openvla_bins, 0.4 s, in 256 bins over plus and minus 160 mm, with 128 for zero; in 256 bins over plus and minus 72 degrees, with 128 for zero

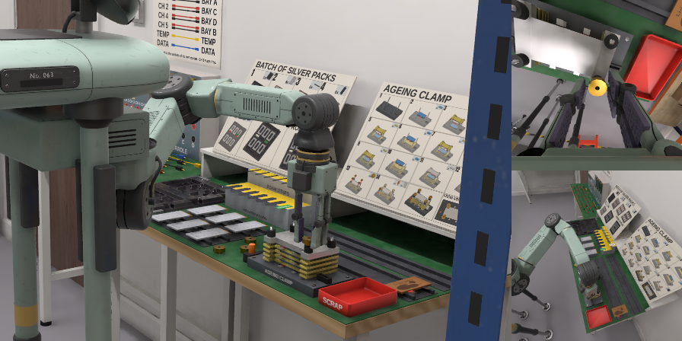R 105 127 1677, -4 97 23, 81 16 -56, 33. Base. Camera 1424, 4 -97 -23

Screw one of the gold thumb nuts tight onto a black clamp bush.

127 128 128 129 103 122 39 128 128 128
